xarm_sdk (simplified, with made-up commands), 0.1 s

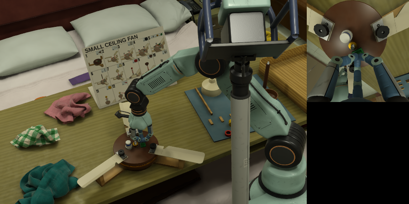R 390 350 101, 0 0 -100, 33 -94 0, 0, tips 0 -7 146, 4 3 146, -7 3 146. Base. Camera -707 728 1290, 70 -28 -65, -42 -91 -6
arm.set_servo_cartesian([390.2, 350.4, 101.4, -179.9, -0.1, 19.5])
arm.set_gripper_position(0)
arm.move_thumb(0.0, -7.4, 146.0)
arm.move_index(4.3, 3.3, 146.1)
arm.move_middle(-7.0, 2.6, 146.0)
base.move(0.0, 0.0, 0.0)

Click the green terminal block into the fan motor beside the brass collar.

arm.set_servo_cartesian([390.2, 350.3, 89.5, -180.0, 0.1, 19.5])
arm.set_gripper_position(187)
arm.move_thumb(0.0, 19.7, 126.5)
arm.move_index(-27.7, -15.2, 115.1)
arm.move_middle(25.0, -16.0, 115.5)
base.move(0.1, 0.0, 0.0)
